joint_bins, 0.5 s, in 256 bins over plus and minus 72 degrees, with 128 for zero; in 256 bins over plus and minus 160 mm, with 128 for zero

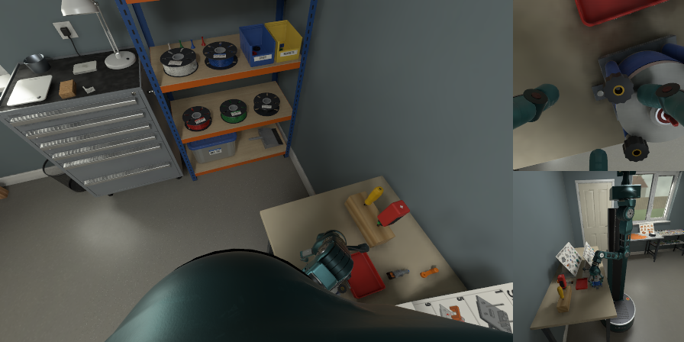R joints 65 -10 119 14 -72 159, 230 -262 94, 0 0 -100, -72 69 0, 79, tips 0 -48 152, 41 24 153, -41 24 153. Torso joints 828. Base. Camera 100 -17 861, 55 -13 -82, -23 -97 0

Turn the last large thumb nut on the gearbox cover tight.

131 132 125 130 127 126 137 128 128 128 128 128 128 128 128 128 128 128 128 128
